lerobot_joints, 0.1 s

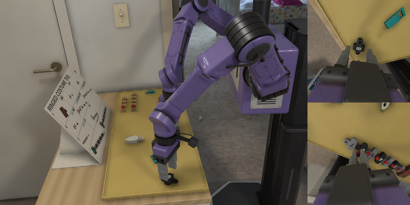R joints 135 -16 49 95 -19 -56 37, 379 99 863, 0 0 -100, 74 -67 0, 12. L joints 158 38 -7 125 -45 -45 13, 392 353 841, 0 0 -100, -43 -90 0, 52. Torso joints 686. Base. Camera 328 1081 1500, 11 -87 -48, -99 -8 -8
{"right_j1.pos": 134.8, "right_j2.pos": -16.2, "right_j3.pos": 49.1, "right_j4.pos": 95.4, "right_j5.pos": -18.5, "right_j6.pos": -55.9, "right_j7.pos": 37.3, "right_grip.pos": 13, "left_j1.pos": 158.3, "left_j2.pos": 37.7, "left_j3.pos": -7.2, "left_j4.pos": 125.3, "left_j5.pos": -44.8, "left_j6.pos": -44.8, "left_j7.pos": 12.6, "left_grip.pos": 55, "t1.pos": 685.9, "forward.pos": 0.0, "left.pos": 0.0, "turn_left.pos": 0.0}

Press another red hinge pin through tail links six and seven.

{"right_j1.pos": 134.4, "right_j2.pos": -16.1, "right_j3.pos": 49.4, "right_j4.pos": 95.8, "right_j5.pos": -19.9, "right_j6.pos": -55.0, "right_j7.pos": 37.6, "right_grip.pos": 0, "left_j1.pos": 158.2, "left_j2.pos": 37.7, "left_j3.pos": -7.2, "left_j4.pos": 125.3, "left_j5.pos": -44.9, "left_j6.pos": -44.7, "left_j7.pos": 12.6, "left_grip.pos": 55, "t1.pos": 686.4, "forward.pos": 0.0, "left.pos": 0.0, "turn_left.pos": 0.0}
